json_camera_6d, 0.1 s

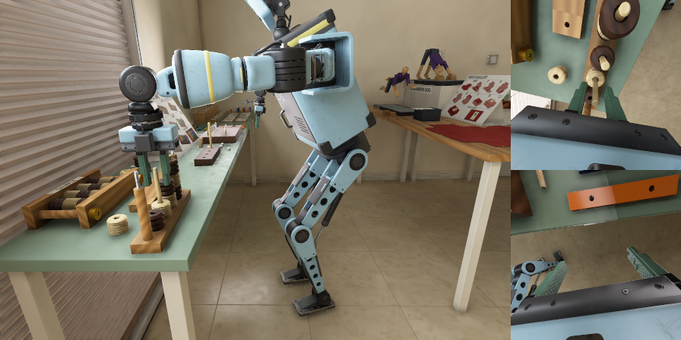R 10 -296 1843, -11 94 31, -4 -32 95, 110. L -222 22 643, 4 94 33, 100 -4 0, 32. Base. Camera 1109, -5 -95 -32
{"right": {"position": [0.010, -0.296, 1.843], "rotation": [-0.993, -0.093, -0.073, -0.039, -0.321, 0.946], "gripper": 0.110}, "left": {"position": [-0.222, 0.022, 0.643], "rotation": [-0.013, -0.333, 0.943, 0.999, -0.042, -0.001], "gripper": 0.032}, "base": [0.000, 0.000, 0.000]}

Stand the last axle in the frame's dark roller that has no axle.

{"right": {"position": [0.010, -0.296, 1.843], "rotation": [-0.993, -0.093, -0.073, -0.039, -0.321, 0.946], "gripper": 0.110}, "left": {"position": [-0.222, 0.014, 0.640], "rotation": [-0.013, -0.333, 0.943, 0.999, -0.041, -0.001], "gripper": 0.032}, "base": [0.000, 0.000, 0.000]}
